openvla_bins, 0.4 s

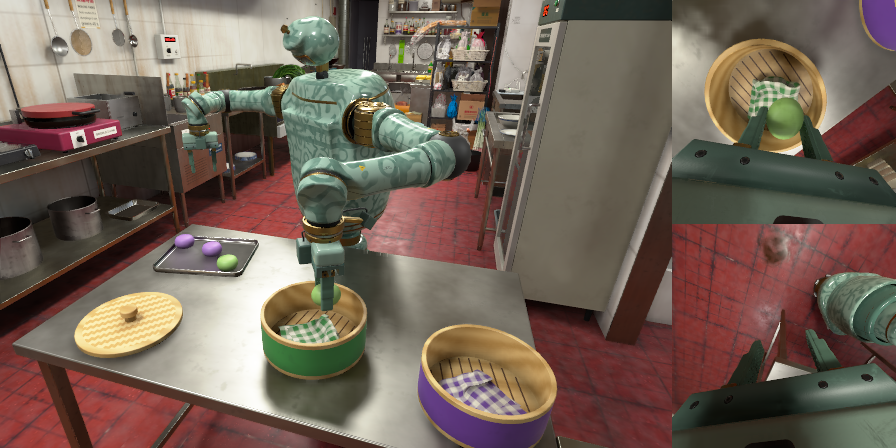R -457 -193 1386, -1 91 42, 95 -12 30, 60. L -22 128 725, -1 90 43, 23 42 -88, 45. Base. Camera 554, 1 -91 -42

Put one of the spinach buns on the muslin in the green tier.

128 128 128 128 128 128 138 125 164 142 126 128 128 102 128 128 128
